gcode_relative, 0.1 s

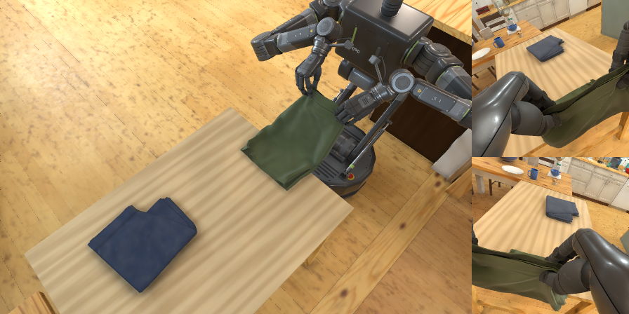R 416 -9 1041, 19 35 -92, 98 -15 15, 0, tips 16 37 125, 22 52 126, 5 51 125, -12 47 122, -28 49 110. L 421 123 1040, 8 -39 -92, -98 15 -15, 0, tips 15 -37 126, 21 -51 126, 2 -51 126, -13 -47 122, -28 -49 109. Base. Camera 1198 431 1965, -36 -39 -85, -73 69 -1

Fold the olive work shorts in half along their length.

T1 G91 G1 X1.4 Y-0.1 Z-0.6
T2 G91 G1 X1.4 Y-0.1 Z-0.6
M100 (base) 23.1 1.2 0.0
